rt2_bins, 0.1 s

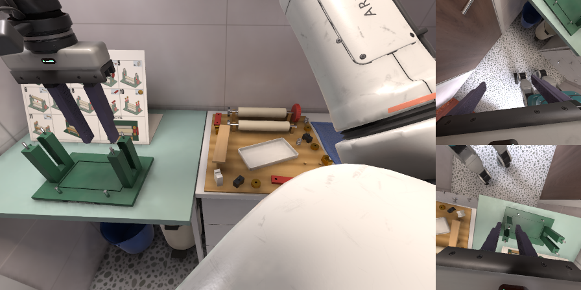R 505 -127 1087, -1 0 -100, 71 70 0, 40. L 335 286 1176, 0 0 -100, 0 -100 0, 128. Base. Head -48 42. Camera 126 -61 1334, 50 -55 -67, -74 -67 0

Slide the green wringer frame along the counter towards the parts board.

0 131 126 123 129 127 122 175 128 128 128 128 128 128 0 128 128 128 128 128
